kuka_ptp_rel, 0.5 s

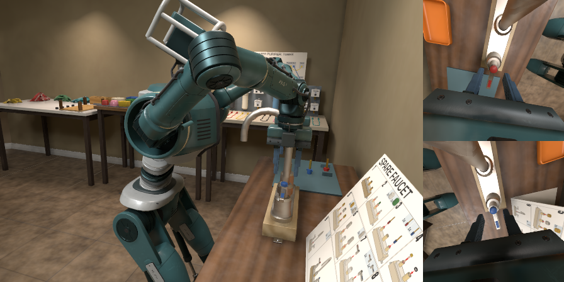R joints 131 34 -120 113 120 -74 -23, 392 -127 184, 0 0 -100, 100 -1 0, 42. L joints 123 28 -110 110 116 -77 -16, 392 76 181, 1 -1 -100, -100 0 -1, 42. Torso joints 359. Base. Camera 413 -899 458, -28 92 -26, 95 30 3

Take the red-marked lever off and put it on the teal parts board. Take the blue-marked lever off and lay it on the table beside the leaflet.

R: PTP_REL {A1 -4.17, A2 -0.87, A3 -4.29, A4 2.40, A5 -5.81, A6 6.67, A7 2.41}
L: PTP_REL {A1 -4.80, A2 -0.67, A3 -3.18, A4 2.02, A5 -5.68, A6 4.97, A7 1.98}
